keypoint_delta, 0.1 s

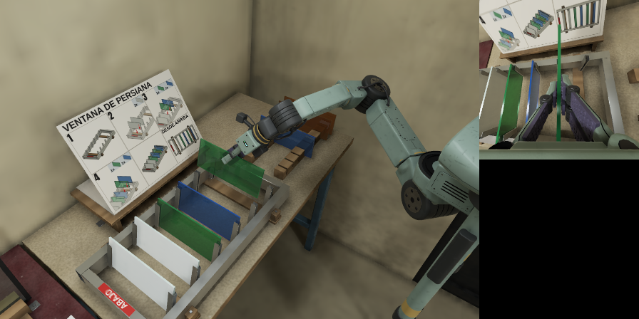R -23 695 784, -61 77 19, 57 26 78, 5. Camera 890, 1 67 75, 100 -2 0

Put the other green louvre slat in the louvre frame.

R500503497501501504496499496
